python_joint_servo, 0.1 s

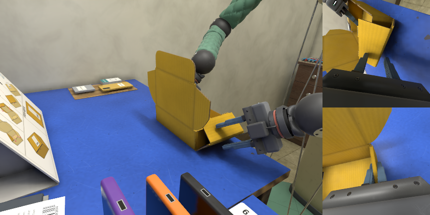R joints 21 38 -58 103 4 -53 54, 707 -147 839, 66 13 -74, 20 -98 0, 8. L joints 1 30 -29 104 57 -37 38, 654 109 862, 51 -68 -53, -12 56 -82, 46. Torso joints 945. Base. Camera 980 497 1145, -32 -86 -40, -94 34 3
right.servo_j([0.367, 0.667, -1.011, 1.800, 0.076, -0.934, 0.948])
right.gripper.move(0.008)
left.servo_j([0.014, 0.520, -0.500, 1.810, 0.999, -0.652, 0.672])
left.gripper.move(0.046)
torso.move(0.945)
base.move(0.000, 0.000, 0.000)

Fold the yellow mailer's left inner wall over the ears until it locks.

right.servo_j([0.368, 0.666, -1.011, 1.800, 0.074, -0.934, 0.948])
right.gripper.move(0.000)
left.servo_j([0.019, 0.506, -0.505, 1.804, 0.982, -0.656, 0.679])
base.move(0.000, 0.000, 0.001)
